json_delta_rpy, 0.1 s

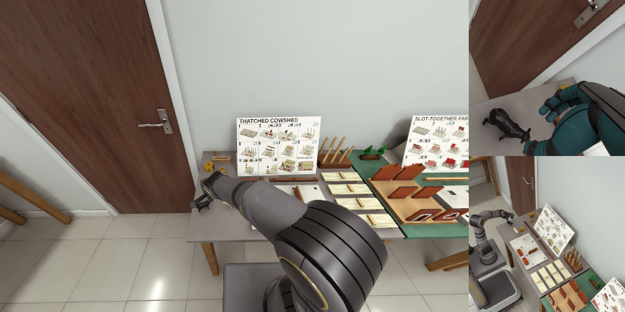R 395 255 107, 0 0 -100, 91 40 0, 36, tips 13 15 105, 20 64 105, 5 64 105. Base. Camera 22 158 662, 74 -2 -68, -2 -100 0

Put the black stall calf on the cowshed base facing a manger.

{"arm": {"grip": 0.46}}
